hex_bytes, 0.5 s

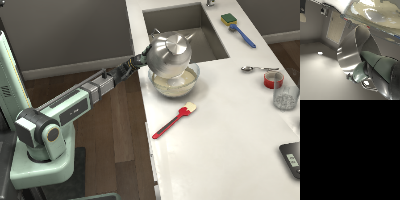R -77 891 1443, 22 -95 -21, 97 23 -2, 1, tips 15 44 123, 19 58 125, 4 61 123, -13 61 119. Camera 1150, -6 64 77, 100 9 0

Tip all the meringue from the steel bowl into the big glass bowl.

7EB7FE7E98027CE7F5FFF800800800800800800800800800800800800
